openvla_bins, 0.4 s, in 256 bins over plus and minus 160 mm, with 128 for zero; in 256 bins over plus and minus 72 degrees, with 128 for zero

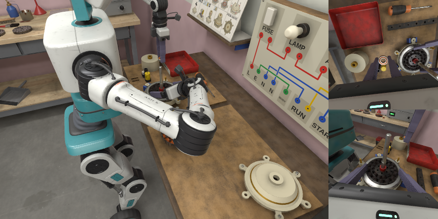R -1 -96 967, -47 -7 88, 82 -40 41, 118. L -14 -265 1055, 3 74 67, 33 62 -71, 34. Base. Camera 649, -2 -74 -67

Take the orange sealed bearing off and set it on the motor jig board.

128 128 128 128 128 128 235 130 157 187 128 128 128 47 128 128 128
